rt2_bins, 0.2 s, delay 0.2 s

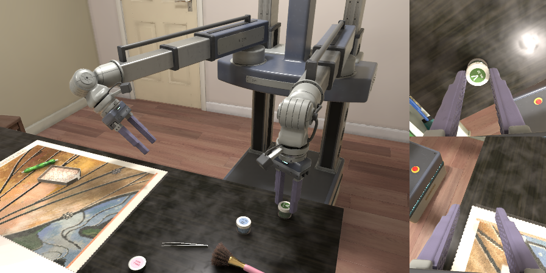R 689 -202 743, -21 64 -74, 95 31 0, 50. L 683 202 681, 0 0 -100, -36 -93 0, 32. Camera 1317 359 1227, -75 -44 -49, -49 87 -4

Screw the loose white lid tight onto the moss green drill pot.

0 128 128 128 128 128 128 96 128 128 128 128 128 128 255
